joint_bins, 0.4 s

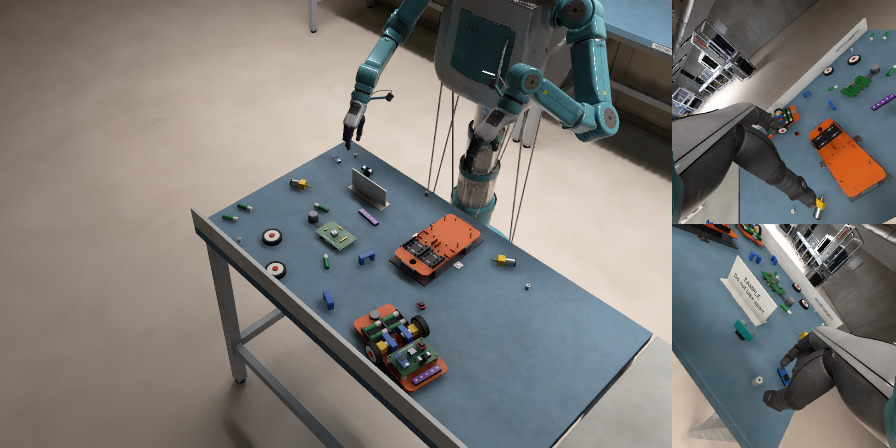R joints -1 32 -22 101 19 -48 14, 408 -248 61, 4 0 -100, 97 24 4, 29, tips 15 16 124, 15 76 125, 6 44 74. L joints 31 39 -17 120 34 -97 31, 467 279 327, 0 0 -100, -100 0 0, 96, tips 15 12 123, 21 -106 124, 4 -106 125. Torso joints 508. Base. Camera 1677 998 1389, -50 -52 -69, -72 69 0

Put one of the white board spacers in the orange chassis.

128 127 127 125 128 131 127 52 128 131 128 128 126 128 128 128 128 128 128 128 128 128 128 128 255 128 128 128 128 128 128 128 128 128 128 128 128 128
